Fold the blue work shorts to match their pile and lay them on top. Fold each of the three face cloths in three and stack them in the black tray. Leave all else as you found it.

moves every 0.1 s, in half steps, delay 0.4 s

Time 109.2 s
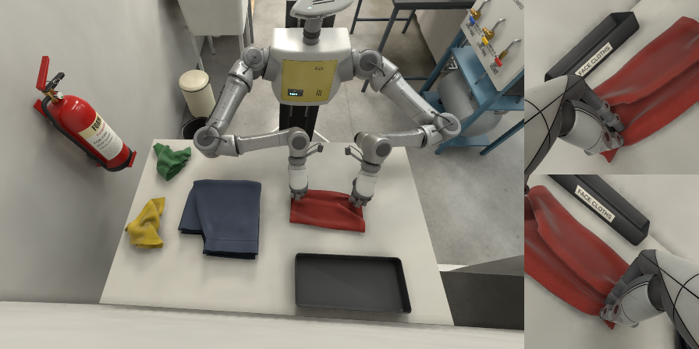C561 R530725352500600497499497400000t517542636i517560637m507547580r489543571e443690393 L582725344499600497523503597002t516461636i526444636m507443637r489449631e669695405

Rt503528489m500500497r500500497 Lt503472489
R499504502t503528488m500500497r500500497 Lt503472489
R499502502t504528488m500500497r500500497 L499500502t503472489
R499494502t503528488m500500497r500501497 L499494502t503472489
R499484502t503528488m500500497r500501497 L499484504t503472489
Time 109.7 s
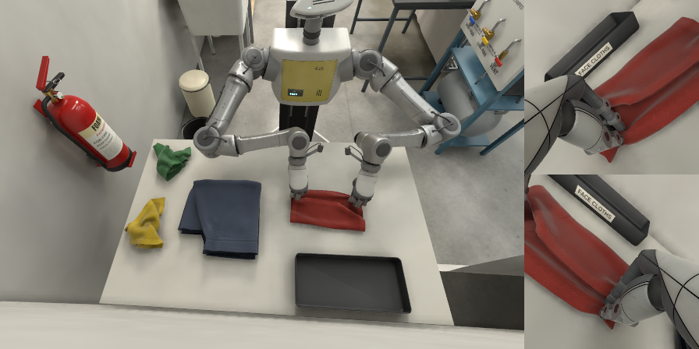C561 R530725352500600497499497400000t517542636i518557636m507547576r489543568e444690393 L582725344499600497523503597000t517460635i527445636m507444636r489449631e669695405

R499474504t503528488m500500497r500501497 L499472504t503472489
R499464504t503528488m500500497r500501497 L499464504t503472489
R500458506t503528488m500501497e500472494 L499458504t503472489e501472490
R499458504t503528488r500501499 L498458506t503472489e501470490
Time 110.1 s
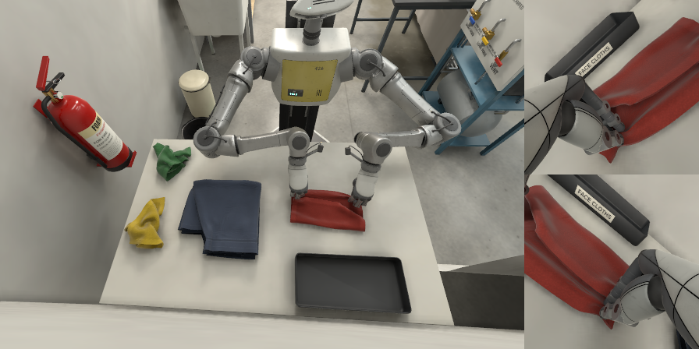C561 R530724352500600498499498400000t517542635i518557636m507547572r489544564e444689392 L582724344499600498523502597000t517460635i527445636m507444636r489449631e669695404

R499460504t503528488m500501499r500501499 L499460504t503472489
R499464504t503528488 L499464504t503472489
R499470504t503528488 L499470502t503472489
R499480502t503528488 L499478504t503472489
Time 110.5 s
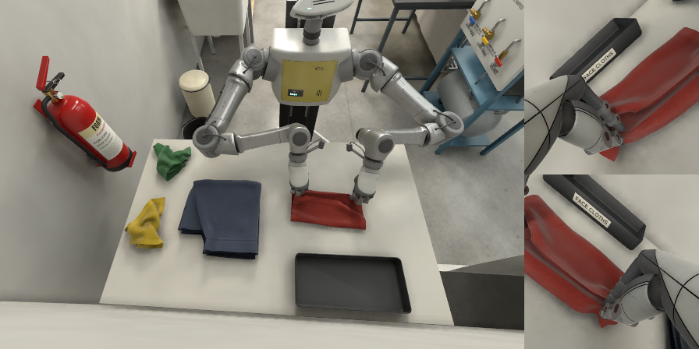C561 R531717352500600497499497400000t517542635i518557636m507548568r489545561e444684391 L582717345499600497523503597000t517460635i527445636m507444636r489449631e669689403

R499490502t503528488 Lt503472489
Rt503528488 L499496502t503472489
Rt503528488 Lt503472489
Rt503528488 Lt503472489
